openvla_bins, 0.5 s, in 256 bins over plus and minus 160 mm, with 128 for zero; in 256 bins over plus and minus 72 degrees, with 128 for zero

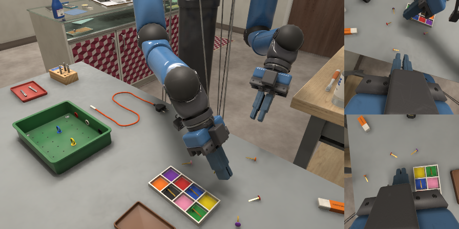R 117 132 593, 43 89 17, -65 43 -63, 2. L 227 3 696, -38 92 -3, -83 -32 45, 9. Camera 503, 1 -82 -57

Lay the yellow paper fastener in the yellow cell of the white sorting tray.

106 155 106 128 132 131 0 128 128 128 128 128 128 26
